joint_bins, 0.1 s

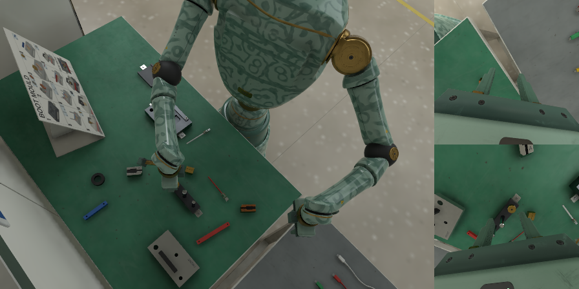R joints 62 0 -53 53 82 -116 -46, 551 -49 136, -1 0 -100, -82 -57 0, 54. L joints 39 52 -39 93 99 -116 4, 450 377 134, -1 0 -100, 86 51 -1, 48. Torso joints 415. Base. Camera 805 169 1162, -40 -14 -90, -52 85 10

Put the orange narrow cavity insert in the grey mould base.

128 129 128 131 129 126 131 124 129 130 126 130 129 129 129 112 121 128 128 128
